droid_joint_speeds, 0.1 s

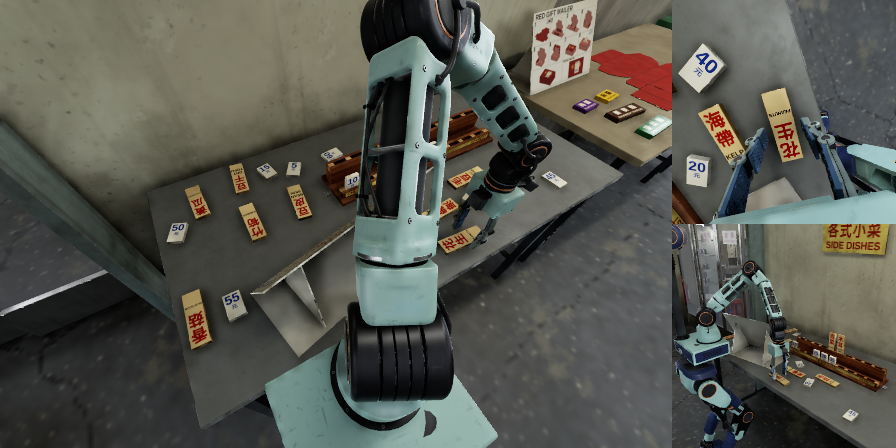R joints 27 46 -52 112 50 48 -14, 206 -417 843, 1 0 -100, -100 7 -1, 59. Torso joints 331. Base. Camera -15 99 1460, 53 -29 -80, -48 -88 0

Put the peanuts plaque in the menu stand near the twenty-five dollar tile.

[0.00, 0.01, 0.06, 0.07, 0.06, -0.09, -0.04, 0.57, 0.000, 0.000, 0.000, 0.00]
